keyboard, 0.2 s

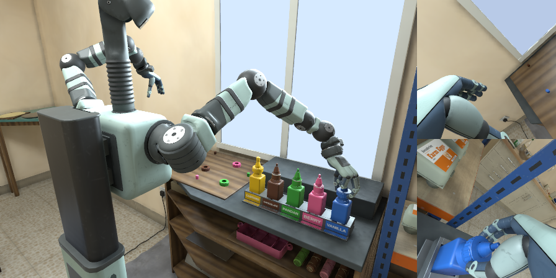R 423 443 767, 0 100 0, 43 0 -90, 35, tips 12 15 104, 20 62 105, 5 62 106, -8 35 47. L -253 199 1276, 0 100 0, -50 0 -86, 81, tips 13 10 103, 18 -89 104, 3 -89 105, -11 -90 102. Base. Camera 593, -1 32 95, 100 2 0

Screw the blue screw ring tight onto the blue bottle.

R> a1 e23 x15
